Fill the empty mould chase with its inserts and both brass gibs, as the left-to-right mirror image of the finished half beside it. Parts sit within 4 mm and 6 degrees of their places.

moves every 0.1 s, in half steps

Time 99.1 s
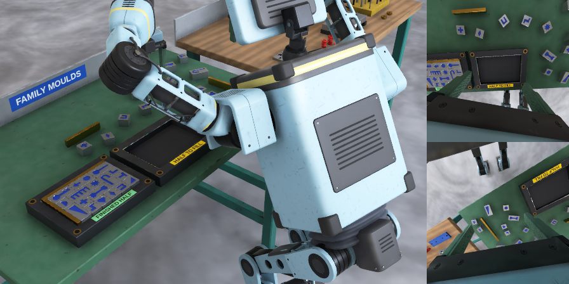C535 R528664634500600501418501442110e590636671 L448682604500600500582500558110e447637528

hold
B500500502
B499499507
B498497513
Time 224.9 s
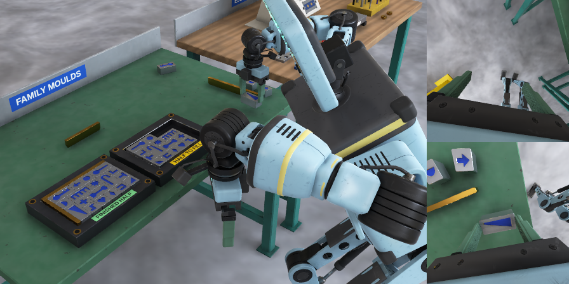C535 R533731657500600499576499435071e609672671 L504682443500600500489500599110e571637407

R458456466499420502500e447518520
R451472458500414500500e435516523
R447482457500412500500e425520521
R446490454500412500500e417524518
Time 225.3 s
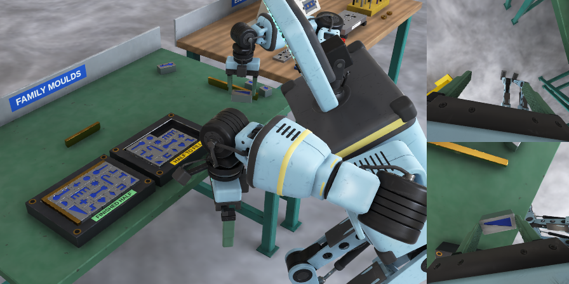C535 R523725649500600499600500494071e595676676 L503682443500600500489500599110e571637407

R447492452500414500500e419522514
R450494451499414502500e420524508
R450496451499412502500
R450496451500412500500
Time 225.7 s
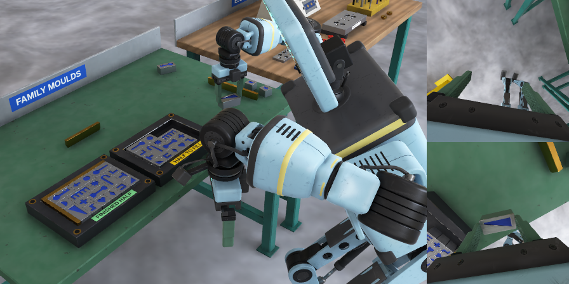C535 R513724640500600499587500550071e577682678 L503682443500600500489500599110e571637407

R450498449500412500500
R451498447500412500500
R451498447500414500500
R453498448497414501500
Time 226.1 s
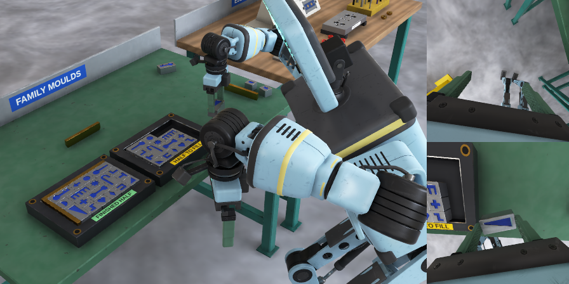C535 R500724627500600500528500596071e558687676 L503682443500600500489500599110e571637407

R453500448499412502500e427516476
R454500446500412500500
R455500445500414500500
R457502445499416502500
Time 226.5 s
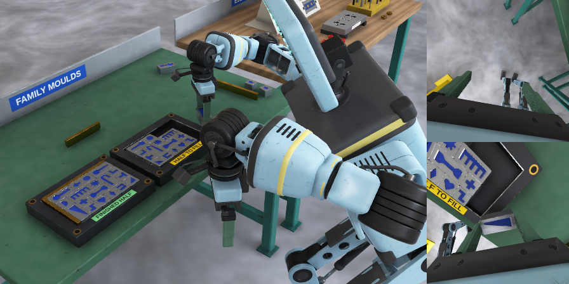C535 R490725615500600500462500593071e541691669 L503682443500600500489500599110e571637407

R459504449499422502500
R469502457500438500500
R478500470500456500500
R490498484500478500500
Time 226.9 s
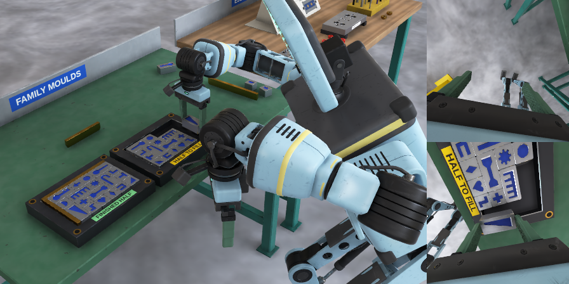C535 R483726606500600500423500564071e531695663 L503682443500600500489500599110e571637407

hold
R502496501499500502500
hold
R500496500500500500500
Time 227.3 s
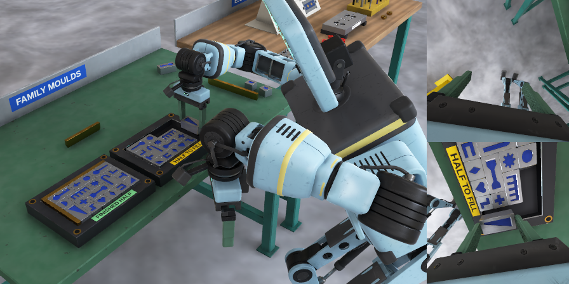C535 R482726606499600500422500562071e530695663 L503682443500600500489500599110e571637407

hold
R501506498
R501518498
R500530500
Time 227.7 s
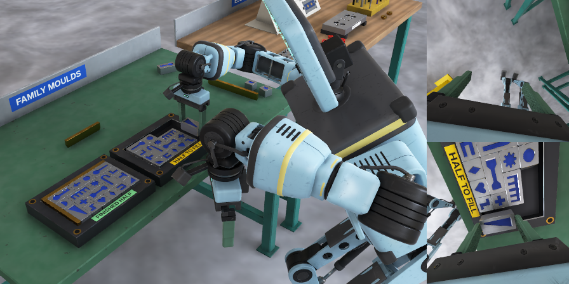C535 R482727606500600500422500562071e531695663 L503682443500600500489500599110e571637407

R500534500
R502528496e506502505
R502520495
R501510494
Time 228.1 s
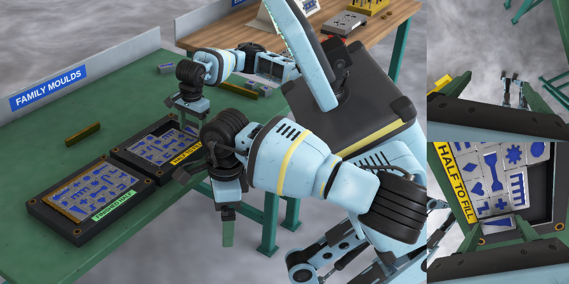C535 R482735605499600500422500562071e532697663 L503682443500600500489500599110e571637407

R501504492
hold
R501500498500500500510
R501502498500500500507
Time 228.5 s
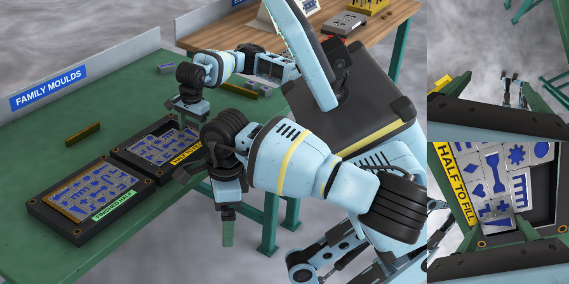C535 R482736604500600500422500562074e531697663 L503682443500600500489500599110e571637407

R500500500
R499488502
R502474505
R512470518500502500500
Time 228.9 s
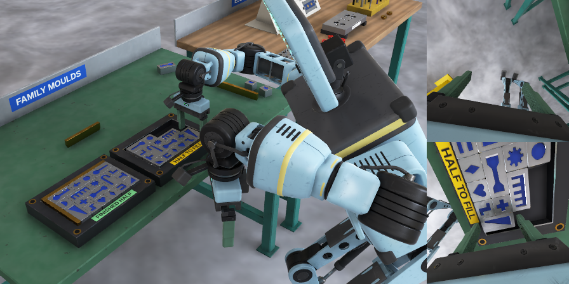C535 R482734604499600500422500562078e531696663 L503682443500600500489500599110e571637407

R522474534500504500469
R538480557500506500500
R551488576500508500500
R561494589500508500500
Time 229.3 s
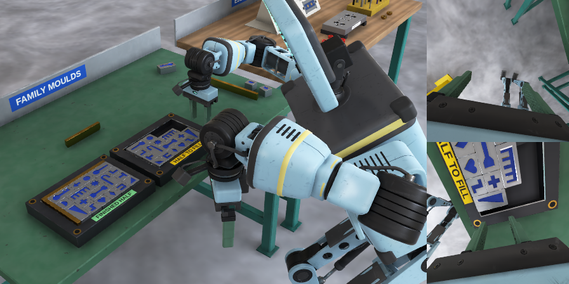C535 R489729614499600500424499565047e543692670 L503682443500600500489500599110e571637407

R567496594500508500500
R571498596500508500500
R571500596501508498500
R571502596501508498500e625460510
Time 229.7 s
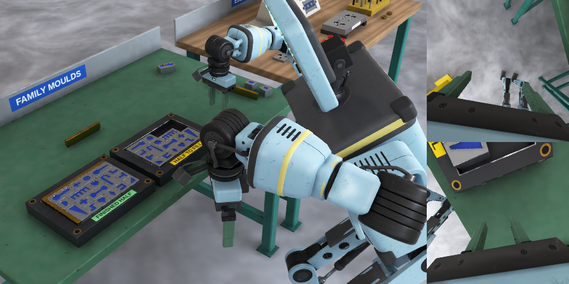C535 R506729637499600500429500570047e571683678 L504682443500600500489500599110e571637407

R572502594500508500500e626462497
R573502592500508500500e619464488
R575504591501508498500e610466479
R575506591500510500500e600474473
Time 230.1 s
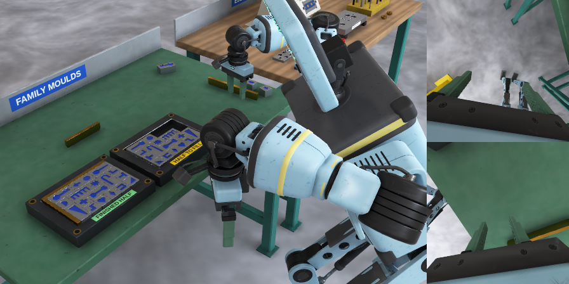C535 R522730657499600500433500574047e598675675 L504682443500600500489500599110e571637407

R578508590500510500500e591484468
R578506590500508500500e583488467
R575508586500508500500e569492468
R568508574501508498500e554496474
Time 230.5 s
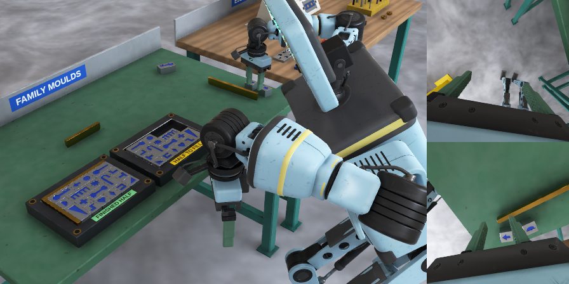C535 R537731675499600499438500578047e616672668 L504682443500600500489500599110e571637407

R556508560501508498500
R540506542
R527504528502504501500
R513500515
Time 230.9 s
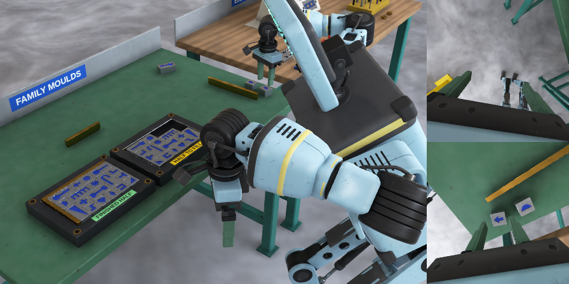C535 R548733687499600499442500582047e623672664 L504682443500600500489500599110e571637407

R503500503
hold
hold
hold
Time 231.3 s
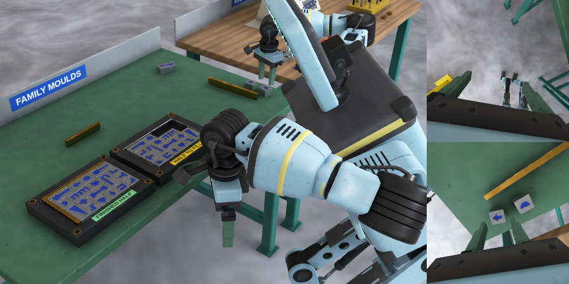C535 R549733688499600500442500582047e623671664 L504682443500600500489500599110e571637407

hold
R500514500498502499500
R498530499
R498536499
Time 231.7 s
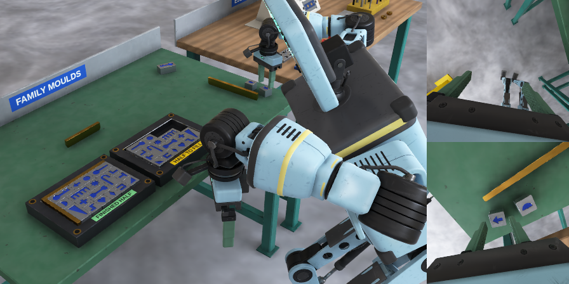C535 R548737687499600499443501582047e622672665 L504682443500600500489500599110e571637407

R501532498e497510503
R501522498e499510502
R500512500500500500460e499506502
R500504500500500500460
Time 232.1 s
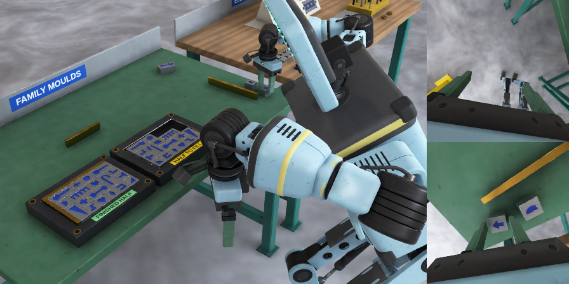C535 R549741687499600499443501582047e622673665 L504682443500600500489500599110e571637407

R500500500500500500460
R500500500500500500465
R500496500
R500484500
R498466499500498500500
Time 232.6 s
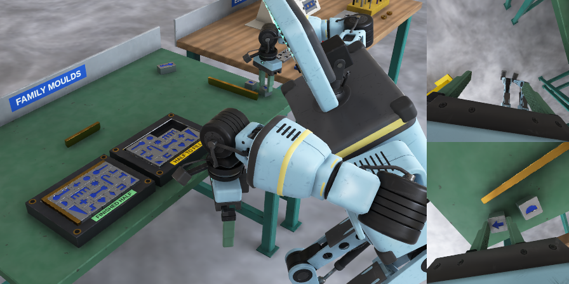C535 R549741687499600499443501582035e622673665 L504682443500600500489500599110e571637407

R495444496500488500500
R486428487500478500500e493490501
R455436462500466500500e471498516
R423456437500454500500e447506531
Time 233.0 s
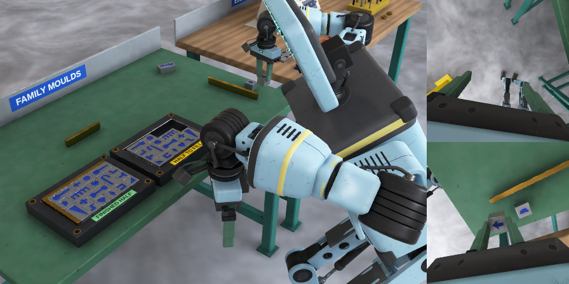C535 R546728685499600499434500575035e620671666 L504682443500600500489500599110e571637407

R407476423500450500500
R404490420500452500500
R405496418500452500500
R407496419499452502500e394530531
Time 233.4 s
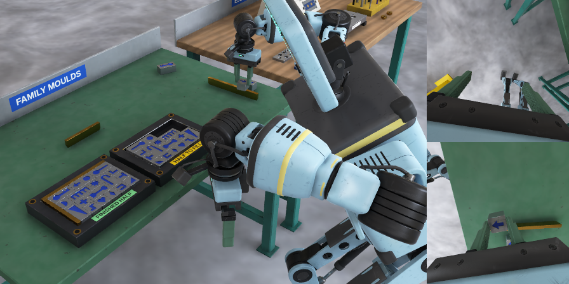C535 R524724666500600499409500541035e600673674 L504682443500600500489500599110e571637407

R407498419497450501500
R407498419500450500500
R407500419500452500500
R406500421499452502500
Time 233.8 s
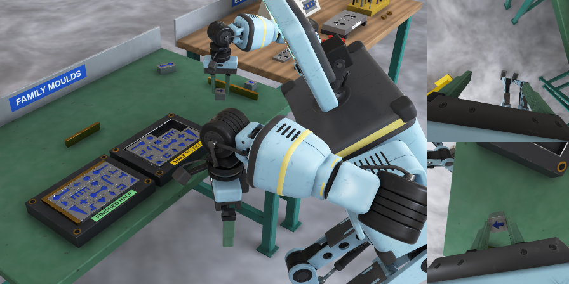C535 R503723648500600499400500504035e573682678 L504682443500600500489500599110e571637407

R406500421499452502500
R407502419500452500500
R407502419500452500500e374538452
R407502419500452500500e381526442
